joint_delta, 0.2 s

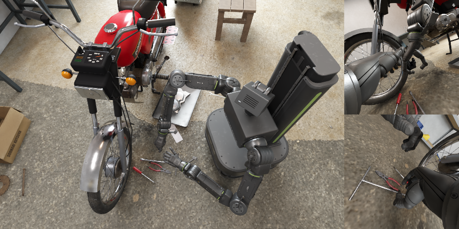R joints 107 22 -146 96 74 -6 38, 537 -73 169, 0 0 -100, 62 79 0, 14, tips 14 21 91, 14 58 91, 5 37 63, -8 34 55, -18 33 50. L joints 25 38 -51 110 29 -16 28, 503 7 211, 34 -60 -73, -64 42 -65, 0, tips 54 -80 67, 20 -67 88, 4 -71 93, -11 -65 89, -27 -58 76. Torso joints 36. Base. Camera 486 446 1551, -4 -48 -88, -97 23 -7

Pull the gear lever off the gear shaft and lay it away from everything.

R500500500500500500500501t500500500i500501500m499500500r500500500l500500500 Lt501500500i500500500m500500500r500500500l500500500 B499491449
